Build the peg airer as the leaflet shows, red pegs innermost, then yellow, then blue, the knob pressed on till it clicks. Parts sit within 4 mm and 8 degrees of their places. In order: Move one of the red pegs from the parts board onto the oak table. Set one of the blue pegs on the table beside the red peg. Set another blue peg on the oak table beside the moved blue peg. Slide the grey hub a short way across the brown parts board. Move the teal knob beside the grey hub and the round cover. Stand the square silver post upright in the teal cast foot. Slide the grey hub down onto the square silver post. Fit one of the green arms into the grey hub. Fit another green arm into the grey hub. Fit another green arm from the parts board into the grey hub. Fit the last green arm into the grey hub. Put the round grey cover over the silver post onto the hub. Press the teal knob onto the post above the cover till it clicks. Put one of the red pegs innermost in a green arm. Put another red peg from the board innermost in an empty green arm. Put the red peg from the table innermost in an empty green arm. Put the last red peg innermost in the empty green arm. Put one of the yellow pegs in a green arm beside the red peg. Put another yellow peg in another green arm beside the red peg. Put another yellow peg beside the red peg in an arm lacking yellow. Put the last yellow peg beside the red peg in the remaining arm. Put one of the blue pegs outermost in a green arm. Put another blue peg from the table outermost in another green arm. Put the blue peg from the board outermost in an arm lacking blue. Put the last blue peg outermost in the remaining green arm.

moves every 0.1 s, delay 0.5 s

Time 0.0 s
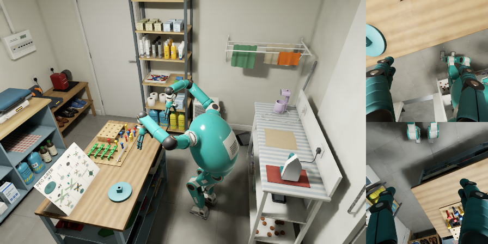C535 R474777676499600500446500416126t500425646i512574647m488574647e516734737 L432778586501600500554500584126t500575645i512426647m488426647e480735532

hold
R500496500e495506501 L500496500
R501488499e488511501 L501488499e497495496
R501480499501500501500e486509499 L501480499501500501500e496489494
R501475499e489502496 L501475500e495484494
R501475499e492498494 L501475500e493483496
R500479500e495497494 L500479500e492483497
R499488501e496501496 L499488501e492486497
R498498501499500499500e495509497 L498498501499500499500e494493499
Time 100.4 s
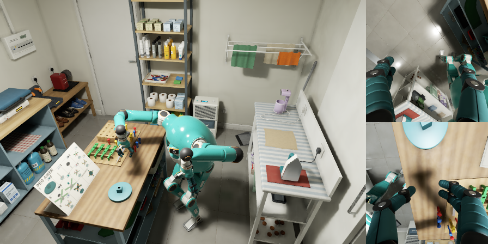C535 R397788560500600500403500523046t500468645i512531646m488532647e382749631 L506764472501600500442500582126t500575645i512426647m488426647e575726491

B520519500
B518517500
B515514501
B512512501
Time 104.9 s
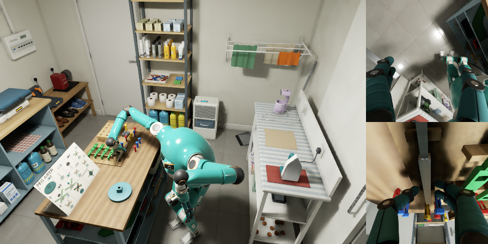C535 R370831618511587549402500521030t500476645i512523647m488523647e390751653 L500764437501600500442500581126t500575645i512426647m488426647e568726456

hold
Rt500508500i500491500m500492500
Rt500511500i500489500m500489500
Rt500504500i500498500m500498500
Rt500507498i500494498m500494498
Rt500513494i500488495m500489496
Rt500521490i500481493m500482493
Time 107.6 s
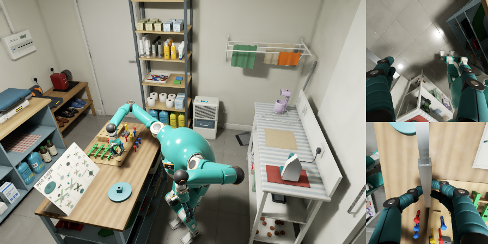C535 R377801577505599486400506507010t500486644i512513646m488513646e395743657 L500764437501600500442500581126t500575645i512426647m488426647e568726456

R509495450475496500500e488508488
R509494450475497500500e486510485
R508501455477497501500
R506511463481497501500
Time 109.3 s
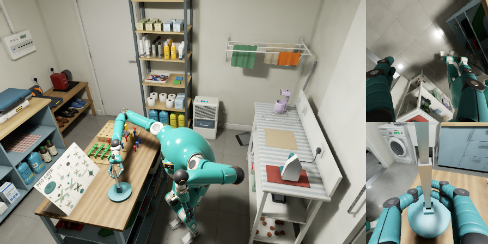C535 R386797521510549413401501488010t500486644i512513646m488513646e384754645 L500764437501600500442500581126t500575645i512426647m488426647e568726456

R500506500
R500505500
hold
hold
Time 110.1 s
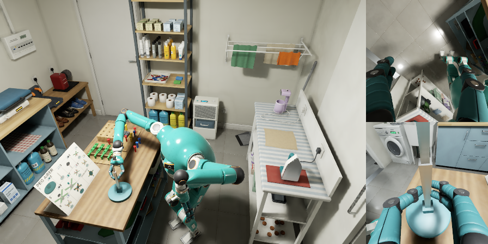C535 R386801522507548413400499492010t500486644i512513646m488513646e384754645 L500764437501600500442500581126t500575645i512426647m488426647e568726456

R500506500
R500512500
R500514500
R501512500500499501500
R501510500
R500508500500500500500
R499505500
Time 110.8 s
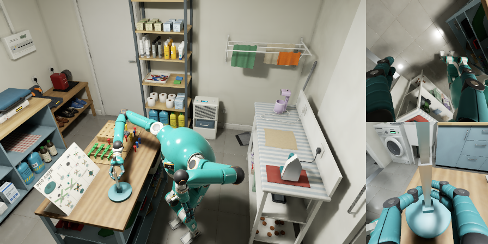C535 R386803522507548413400499492010t500486644i512513646m488513646e384754645 L500764437501600500442500581126t500575645i512426647m488426647e568726456

hold
hold
Rt500513495i500489496m500489496
Rt500505499i500496499m500496499
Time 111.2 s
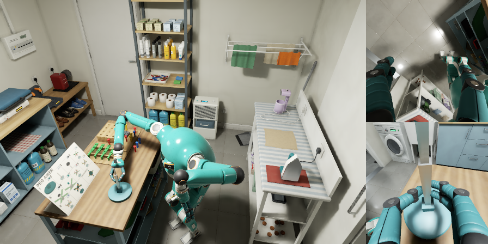C535 R386808522507548413400498491010t500486644i512513646m488513646e383757644 L500764437501600500442500581126t500575645i512426647m488426647e568726456

Rt500499500i500501500m500501500
Rt500498500i500502500m500502500
Rt500497500i500503500m500503500
Rt500496500i500504500m500504500
Rt500486500i500513500m500513500
Rt500479500i500521500m500520500
Rt500477500i500524500m500524500
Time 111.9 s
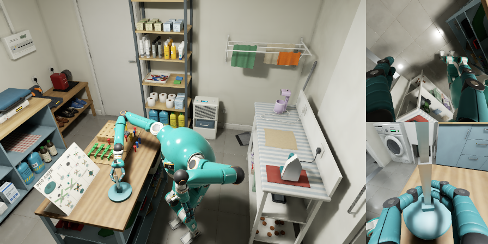C535 R386808522507548413400499491013t500484645i512514647m488515646e383757644 L500764437501600500442500581126t500575645i512426647m488426647e568726456

hold
Rt500492500m500510500
hold
hold
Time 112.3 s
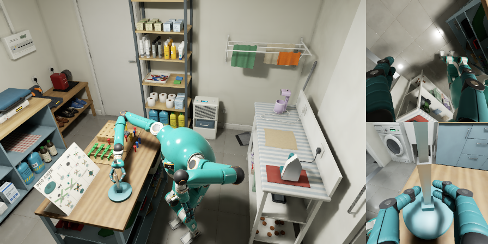C535 R386809522507548413400499491029t500476645i512522647m488522646e383758644 L500764437501600500442500581126t500575645i512426647m488426647e568726456

hold
hold
hold
hold
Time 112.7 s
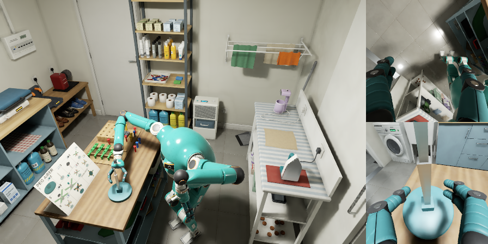C535 R386809522507548413400499491068t500457645i512542647m488542646e383758644 L500764437501600500442500581126t500575645i512426647m488426647e568726456

R500499500
R500498502
R499493513
R498487524
R497484530
R497483531
R494480531503505497500
R489478531506510494500
R484484537508514492500
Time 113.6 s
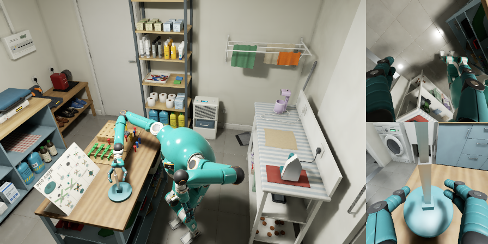C535 R386808524507548413400499492069t500457645i512543646m488542646e384756646 L500764437501600500442500581126t500575645i512426647m488426647e568726456

R481493545510517490500
R480497548511519490500
R479498548511519490500e534480516
R479498548511519490500e531484512
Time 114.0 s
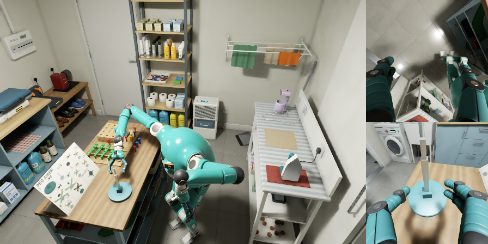C535 R384800537505550413400500495069t500457645i512543646m488542646e394748658 L500764437501600500442500581126t500575645i512426647m488426647e568726456

R478497549511519489500
R479497548511519489500
R479497548512519490500
R479498548512519490500
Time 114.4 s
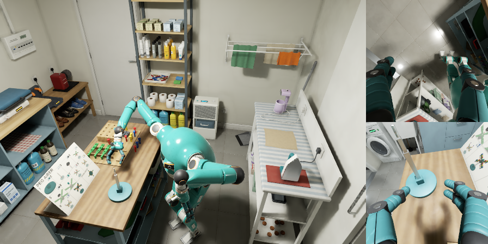C535 R376796556492561421403513520069t500457645i512543646m488542646e410736666 L500764437501600500442500581126t500575645i512426647m488426647e568726456

R478498548511519490500
R478498548511519490500
R478498548512519490500
R478498548512519490500
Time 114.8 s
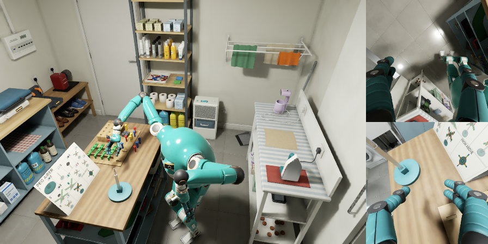C535 R367795577482575436416522549069t500457645i512543646m488542646e422729670 L500764437501600500442500581126t500575645i512426647m488426647e568726456

R478498548512519490500
R478498547511518490500
R478498548511519490500
R478499548512519490500
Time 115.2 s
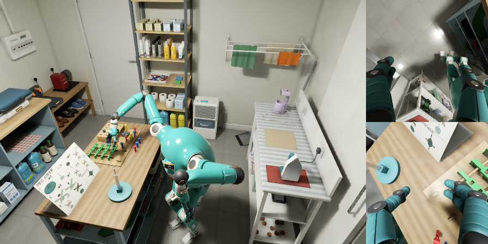C535 R358794599479587454437524574069t500457645i512543646m488542646e427724669 L500764437501600500442500581126t500575645i512426647m488426647e568726456

R477498548512519490500
R477498548511519490500
R479499545511518491500
R487500527507511494500
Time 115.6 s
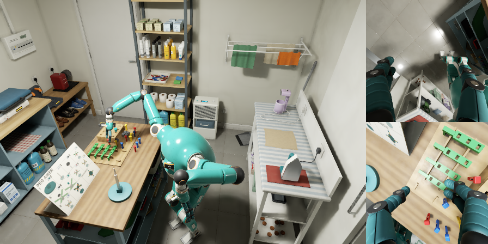C535 R349793620484595475464518592069t500457645i512543646m488542646e424721666 L500764437501600500442500581126t500575645i512426647m488426647e568726456

R495500509
hold
hold
hold
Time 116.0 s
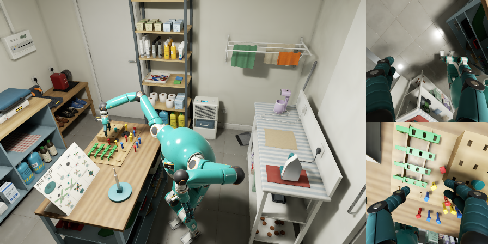C535 R340793642495600493494506600069t500456645i512543646m488542646e415725663 L500764437501600500442500581126t500575645i512426647m488426647e568726456

R500501500
B501501495
B502503482
B504506464
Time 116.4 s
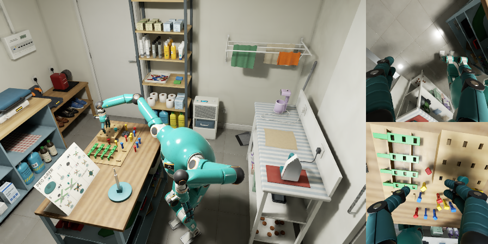C535 R337792649500600499504501600069t500456645i512543646m488542646e410729663 L500764437501600500442500581126t500575645i512426647m488426647e568726456

B506509449
B507511440
B507511439
B506510444
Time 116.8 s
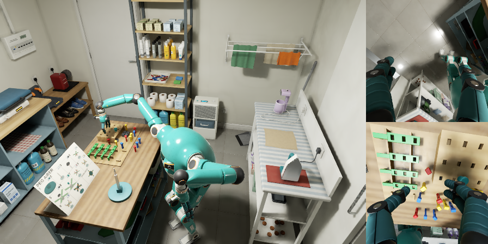C535 R337793649500600500504500600069t500456645i512543646m488542646e411729663 L499764437501600500442500582126t500575645i512426647m488426647e568726456

B504507457
B502504475
R500500501
hold
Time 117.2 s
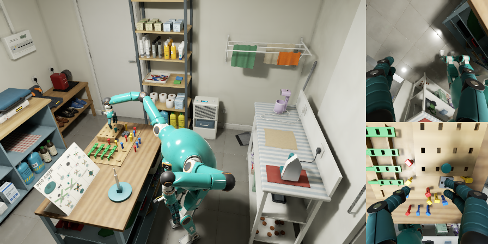C535 R350793667500600500518500598069t500456645i512543646m488542646e424729670 L481764434501600500454500589126t500575645i512426647m488426647e552726444

hold
hold
hold
R500520500
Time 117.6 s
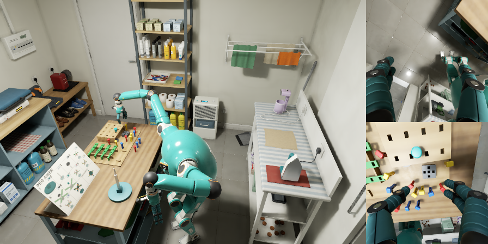C535 R365793682500600500530501595069t500456645i512543646m488542646e439729676 L464764434501600500466500594126t500575645i512426647m488426647e535726434

R500540500
R500550501
R500547501
R501546500
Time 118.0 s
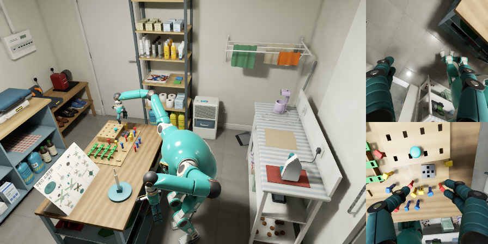C535 R364793682500600500530500595069t500456645i512543646m488542646e439729676 L464764434501600500466500594126t500575645i512426647m488426647e536726435

R500540500
R500524501
R500509500
hold
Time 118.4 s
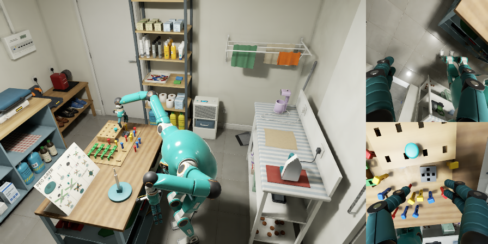C535 R364806682500600500530500595069t500456645i512543646m488542646e437732677 L464764434501600500466500594126t500575645i512426647m488426647e536726435

hold
hold
hold
hold
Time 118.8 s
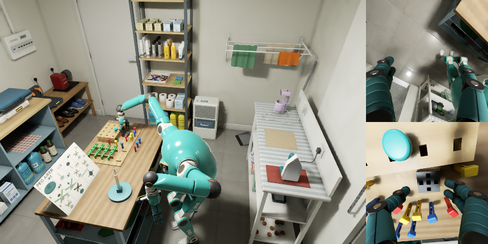C535 R364822683500600499530500595069t500456645i512543646m488542646e434737678 L464764434501600500466500594126t500575645i512426647m488426647e536726435

R500512502501499500500
R501524504
R501525503
R500518501
R500509500
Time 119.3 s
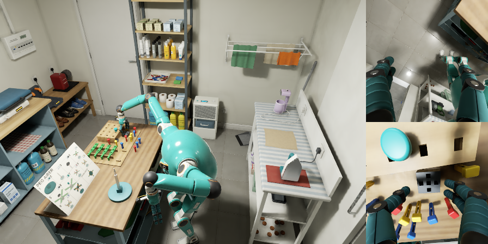C535 R364822683500600500530500595069t500456645i512543646m488542646e434737678 L464764434501600500466500594126t500575645i512426647m488426647e536726435

hold
hold
hold
hold
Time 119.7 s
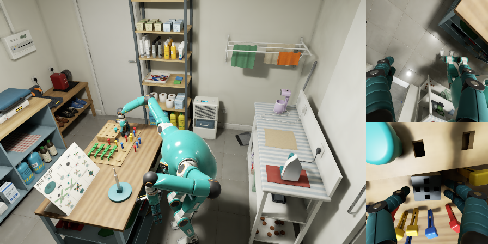C535 R364831684500600500529500596069t500456645i512543646m488542646e432740678 L464764434501600500466500594126t500575645i512426647m488426647e536726435

Rt500505500i500492500m500495500
Ri500490500
Rt500505500i500495500m500495500
Rt500505500i500495500m500495500
Rt500505500m500495500
Rt500505500m500495500
Rt500508499i500493499m500495500
